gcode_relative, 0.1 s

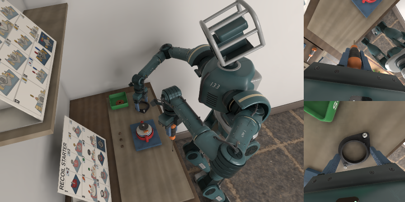R 419 -335 31, 1 0 -100, -70 -71 0, 92. L 356 149 281, 3 -1 -100, -87 -50 -2, 29. Base. Camera 523 754 1030, -12 -74 -67, -97 24 -10

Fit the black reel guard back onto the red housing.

T1 G91 G1 X-0.1 Y0.1 Z-0.5 A0.0 B0.0 C0.0 S71.8
T2 G91 G1 X0.0 Y0.0 Z0.0 A0.0 B0.0 C0.0 S0.5
